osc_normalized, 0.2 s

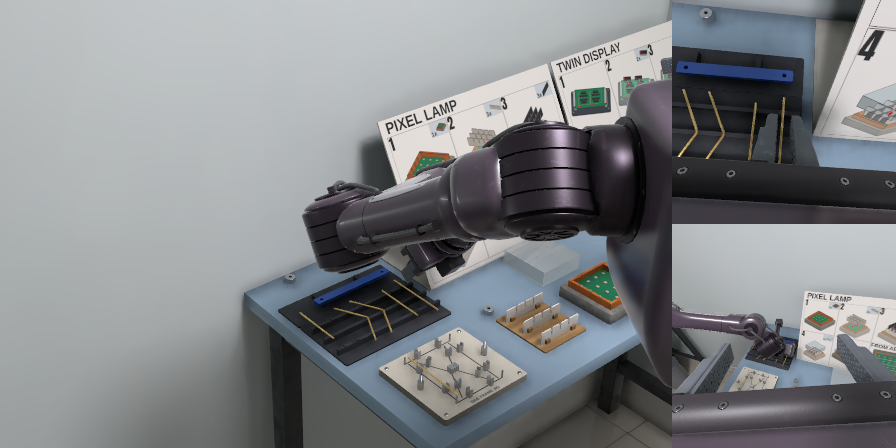R 430 -11 463, 49 79 -37, 85 -53 -2, 110. L 596 285 58, 49 35 -80, 58 -81 0, 13. Base. Camera -803 468 991, 86 -3 -51, -4 -100 0

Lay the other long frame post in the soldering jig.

[-0.002, 0.000, 0.001, 0.000, 0.000, 0.000, -1.00, 0.001, -0.002, -0.011, 0.010, 0.001, 0.006, 0.77, 0.000, 0.000, 0.000]
